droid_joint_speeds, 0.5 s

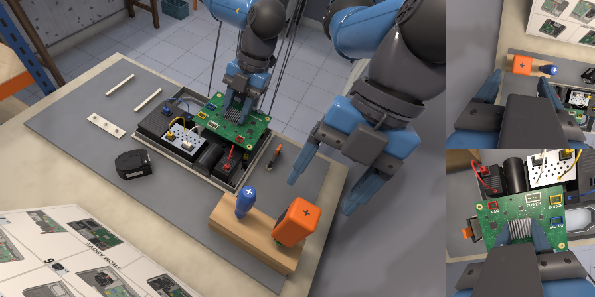R joints -44 15 93 -16 -96 50, 475 76 119, 33 -6 -94, -17 -99 0, 39. L joints 7 35 87 7 -99 -15, 695 264 266, 40 -7 -91, -18 -98 0, 72. Torso joints 804. Camera 888 158 564, -55 -13 -82, -35 93 9

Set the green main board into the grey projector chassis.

[-0.01, -0.02, -0.16, 0.00, 0.17, 0.07, 1.00, 0.00, 0.00, 0.00, 0.00, 0.00, 0.00, 0.23, 0.000]
